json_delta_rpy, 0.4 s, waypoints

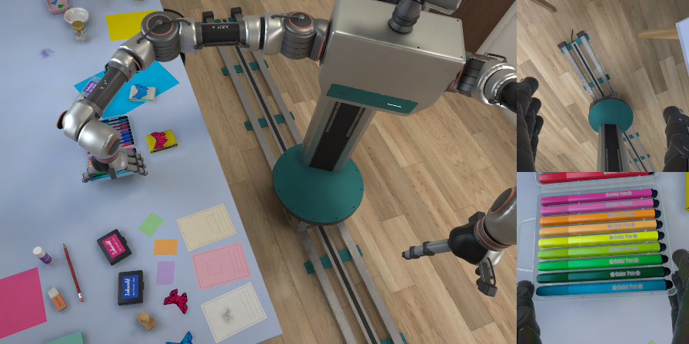R 472 -690 59, -17 -11 -98, -52 85 0, 126, tips 0 -83 141, 23 78 145, 0 80 144, -23 80 145. L 661 129 368, 0 0 -100, 0 -100 0, 126, tips 0 76 145, 23 -74 147, 0 -74 147, -23 -74 147. Base. Camera 1004 -279 1115, -52 0 -86, -19 98 11

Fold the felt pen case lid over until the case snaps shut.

{"right": {"position": {"x": -16.3, "y": -10.1, "z": 31.1}, "rotation": {"roll": 9.5, "pitch": -14.4, "yaw": -1.2}, "thumb": {"thumb_x": 0.0, "thumb_y": 20.1, "thumb_z": 7.8}, "index": {"index_x": 0.0, "index_y": -0.4, "index_z": 0.2}, "middle": {"middle_x": 0.0, "middle_y": -33.0, "middle_z": 9.0}, "ring": {"ring_x": 0.0, "ring_y": -1.4, "ring_z": 0.7}}, "left": {"position": {"x": -0.2, "y": 0.0, "z": 0.0}, "rotation": {"roll": 0.1, "pitch": 0.0, "yaw": 0.0}}, "base": {"forward": 0.0, "left": 0.1, "turn_left": 0.0}}
